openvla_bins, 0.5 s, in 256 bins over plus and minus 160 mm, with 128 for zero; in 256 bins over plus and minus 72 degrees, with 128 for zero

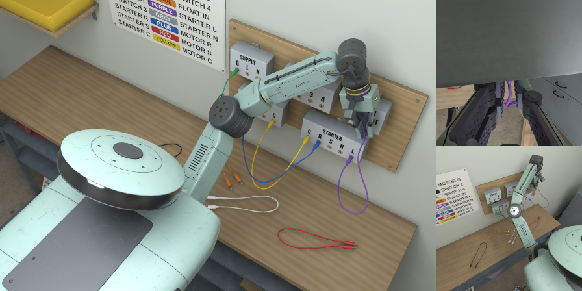R 399 -40 1327, 33 69 65, 80 15 -58, 11. Base. Camera 1410, -1 -64 -77

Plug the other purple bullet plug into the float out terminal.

126 132 125 128 128 128 0 128 128 128
